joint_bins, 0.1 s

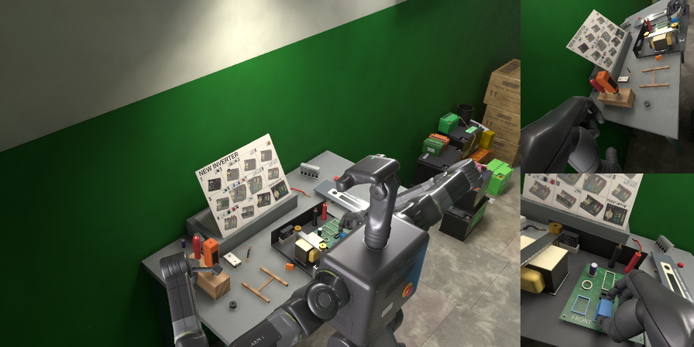R joints 46 97 -88 127 17 -22 96, 318 -361 59, 8 32 -94, 98 -18 2, 10, tips 15 30 124, 15 66 125, 7 45 63, -10 43 56, -22 42 51. L joints 127 90 -115 118 107 -65 -18, 364 341 274, 0 0 -100, -70 71 0, 27, tips 16 -18 107, 16 -76 107, 6 -43 74, -10 -40 66, -21 -39 60. Torso joints 364. Base. Camera -477 882 1375, 59 -57 -57, -70 -71 -1

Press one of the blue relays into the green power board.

128 127 127 127 125 128 130 0 128 128 128 128 128 128 128 128 128 128 128 128 128 128 128 128 128 128 128 128 128 128 71 128 128 128 128 128 128 128 128 128 128 128 128 128 128 128 128 128 128 128
